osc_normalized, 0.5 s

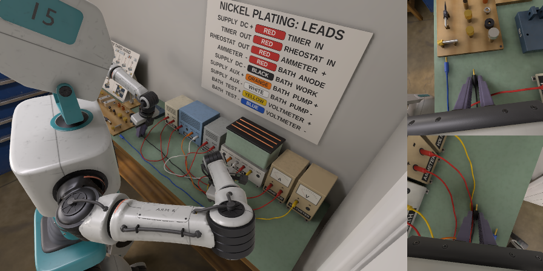R 487 -221 18, 29 -13 -95, -85 -49 -19, 17. L 325 345 16, -12 36 -93, 94 33 0, 16. Base. Camera 99 -598 778, 42 66 -63, 87 -49 7

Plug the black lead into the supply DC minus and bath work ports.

[0.001, 0.002, 0.001, 0.000, 0.000, 0.000, 1.00, -0.003, 0.000, -0.001, 0.000, 0.000, 0.000, 0.99, 0.000, 0.000, 0.000]
